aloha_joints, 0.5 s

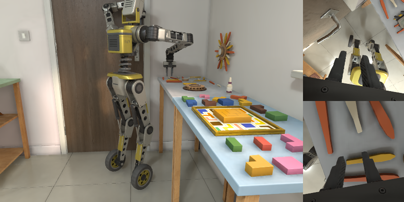R joints 84 22 -107 92 -99 65 22, 450 -48 879, 7 7 -99, 77 -63 1, 32. L joints -13 139 50 103 -36 99 -134, 320 210 1300, 0 0 -100, 0 -100 0, 28. Torso joints 465. Base. Camera -1053 -1295 1145, 69 68 -26, 70 -71 0
[-0.232, 2.433, 0.872, 1.795, -0.633, 1.737, -2.336, 0.26, 1.469, 0.379, -1.874, 1.600, -1.734, 1.141, 0.388, 0.29, 0.465, 0.000, 0.000, 0.000]

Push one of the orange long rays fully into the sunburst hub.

[-0.232, 2.434, 0.873, 1.794, -0.632, 1.737, -2.336, 0.26, 1.391, 0.014, -1.804, 1.123, -1.696, 1.143, 0.397, 0.29, 0.465, 0.000, 0.000, 0.000]
